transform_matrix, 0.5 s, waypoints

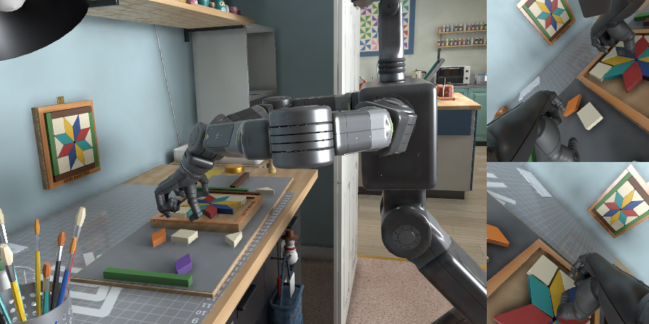R 549 81 932, 1 -4 -100, 100 4 1, 17, tips 17 24 106, 17 69 108, 6 43 74, -10 41 66, -21 39 60. L 487 292 950, 0 0 -100, -98 22 -1, 36, tips 15 -12 111, 15 -82 113, 6 -44 74, -10 -40 66, -22 -39 59. Base. Camera 55 1191 1302, 28 -93 -22, -96 -28 -4
right matrix: -0.042 0.999 0.011 0.549 0.998 0.043 -0.038 0.081 -0.039 0.010 -0.999 0.932; gripper: 0.017; thumb: 0.017 0.024 0.106; index: 0.017 0.069 0.108; middle: 0.006 0.043 0.074; ring: -0.010 0.041 0.066; little: -0.021 0.039 0.060
left matrix: -0.220 -0.976 0.004 0.487 -0.976 0.220 -0.004 0.292 0.003 -0.005 -1.000 0.950; gripper: 0.036; thumb: 0.015 -0.012 0.111; index: 0.015 -0.082 0.113; middle: 0.006 -0.044 0.074; ring: -0.010 -0.040 0.066; little: -0.022 -0.039 0.059
base: 0.000 0.000 0.000

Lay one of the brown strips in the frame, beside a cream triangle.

right matrix: -0.027 1.000 0.005 0.531 0.999 0.027 -0.023 -0.073 -0.023 0.004 -1.000 0.931; gripper: 0.015; thumb: 0.017 0.024 0.107; index: 0.018 0.064 0.106; ring: -0.010 0.040 0.066
left matrix: -0.111 -0.994 0.001 0.495 -0.994 0.111 0.005 0.242 -0.005 -0.001 -1.000 0.920; ring: -0.010 -0.040 0.065; little: -0.021 -0.039 0.059
